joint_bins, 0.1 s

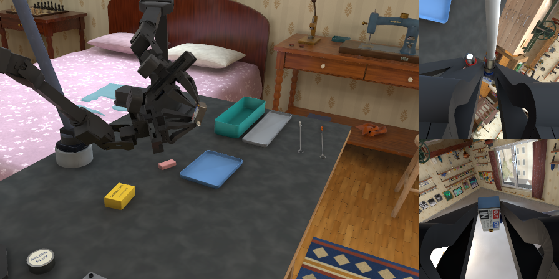R joints 72 26 112 -136 67 163, 349 3 981, 84 52 15, -54 82 20, 24. L joints 72 15 86 -53 60 12, 352 28 1020, 78 -15 -61, 62 24 74, 10. Camera 676 -846 1373, -28 86 -43, 94 33 4

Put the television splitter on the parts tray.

128 128 128 128 128 128 54 128 128 129 127 128 127 125
